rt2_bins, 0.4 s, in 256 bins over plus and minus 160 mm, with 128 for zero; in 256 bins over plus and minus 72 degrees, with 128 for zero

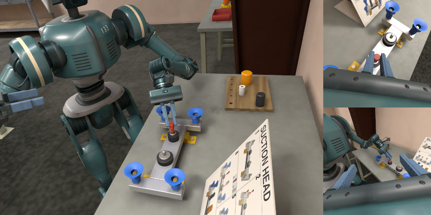R 303 -274 1187, 11 98 -18, 98 -7 20, 110. L 455 55 972, 60 -38 -71, -55 -84 -2, 15. Base. Camera 984 -350 1500, -67 48 -57, 64 75 -13

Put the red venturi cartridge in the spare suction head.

0 128 128 128 128 128 128 0 128 128 113 128 128 128 235 128 128 128
